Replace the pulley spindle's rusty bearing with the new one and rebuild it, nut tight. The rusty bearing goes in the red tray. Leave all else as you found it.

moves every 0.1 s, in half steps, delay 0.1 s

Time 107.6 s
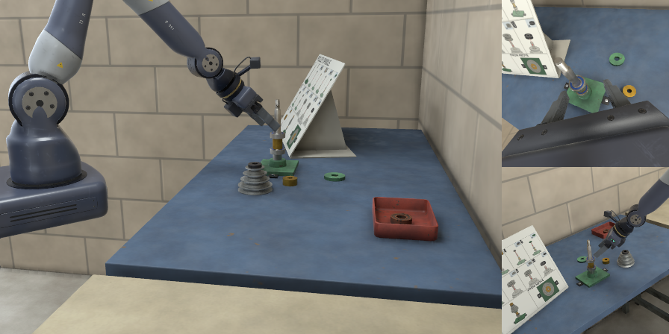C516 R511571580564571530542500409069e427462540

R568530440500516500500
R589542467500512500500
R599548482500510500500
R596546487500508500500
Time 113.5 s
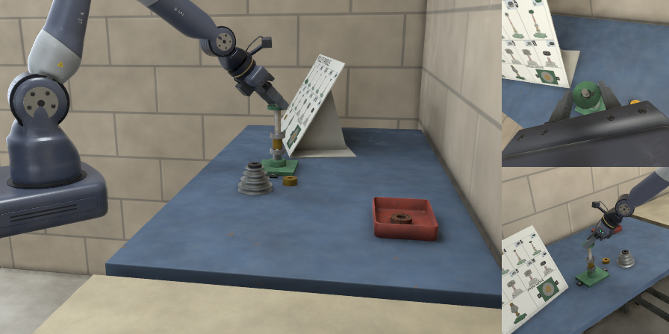C516 R518561588563571532545500411050e424461541

R499544498
R499548498
R499546498
R499534498
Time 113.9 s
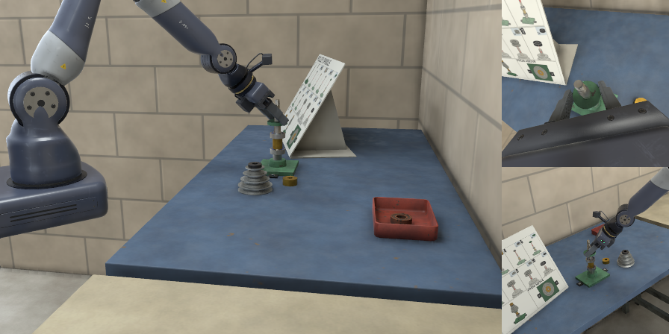C516 R518571588563571532545500411050e430465544

R500520500
R499510498
R499502498
hold
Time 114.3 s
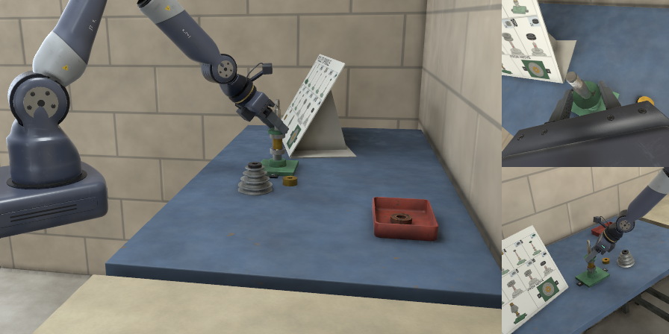C516 R518575588563571532545500411050e434467545

hold
R500498500500500500518
hold
hold
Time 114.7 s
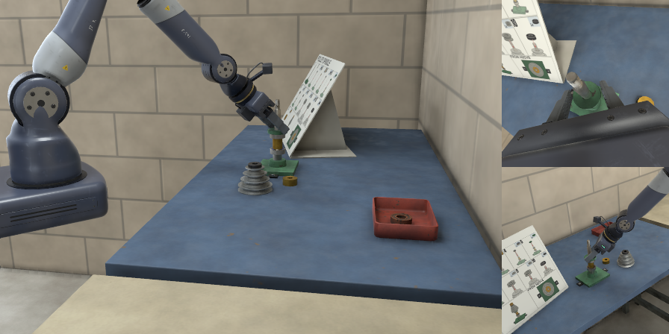C516 R518575589563571532545500411060e434467545

R499500498
R496498498
R487488492
R479476483498500501528
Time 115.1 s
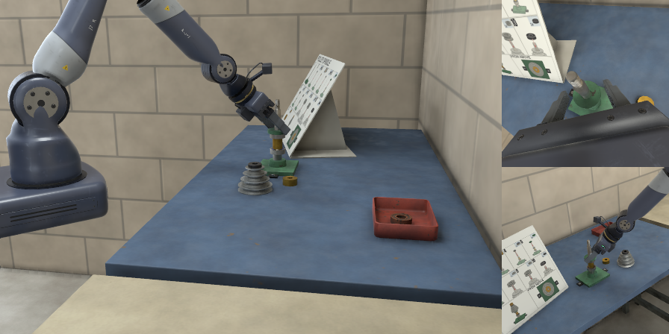C516 R517575588563571532545500411068e434467545

R466468465496502508500
R458468451493506515500
R466482444490508521500
R478500437488510528500
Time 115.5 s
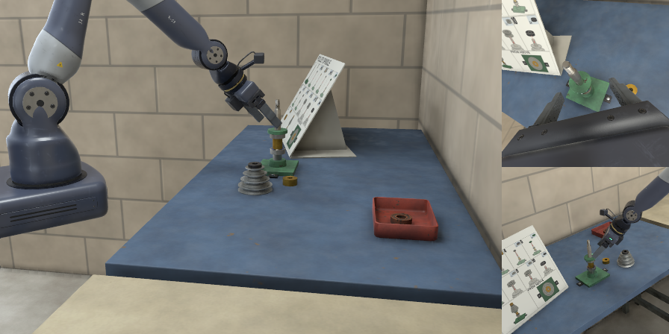C516 R511569582560575528543500410089e425461540

R486512439487512531500
R489514442488512528500
R489514442488510528500
R489514442489512530500
